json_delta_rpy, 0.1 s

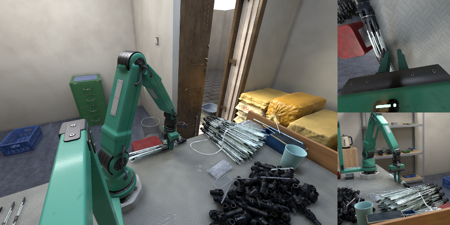R 303 149 40, 0 0 -100, 3 -100 0, 20. Camera 19 -437 615, 37 80 -47, 91 -42 0

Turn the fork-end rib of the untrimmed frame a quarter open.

{"arm": {"position": {"x": 0.1, "y": 0.0, "z": -2.4}}}
